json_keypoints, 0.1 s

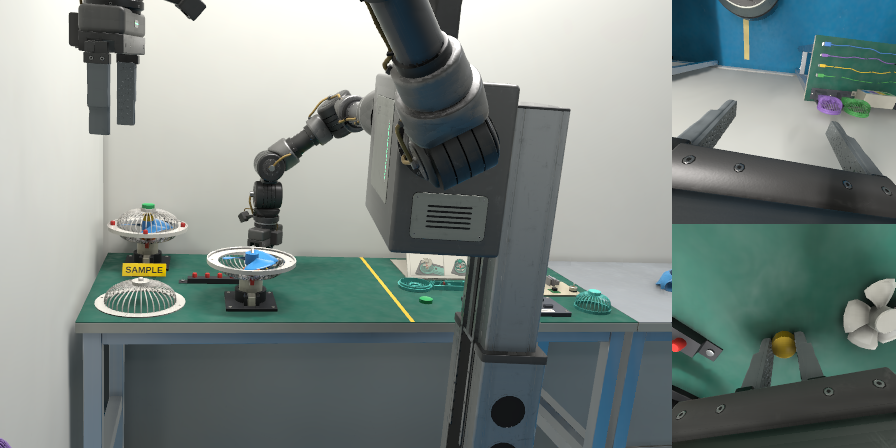R 341 -624 816, 0 0 -100, -47 -88 0, 27. L 497 392 1293, 0 0 -100, 0 100 0, 110. Base. Camera 300 1204 1368, -8 -97 -22, -100 6 7
{"right": {"points": [340.9, -624.7, 936.1, 352.1, -603.8, 816.2, 330.1, -645.2, 816.0]}, "left": {"points": [497.1, 392.2, 1412.5, 497.1, 457.1, 1292.5, 497.0, 327.1, 1292.6]}, "base": [0.0, 0.0, 0.000]}

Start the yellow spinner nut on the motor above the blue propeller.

{"right": {"points": [341.2, -625.1, 937.9, 346.2, -615.5, 817.9, 336.3, -634.1, 817.9]}, "left": {"points": [497.4, 391.9, 1412.5, 497.4, 456.9, 1292.5, 497.4, 326.9, 1292.5]}}
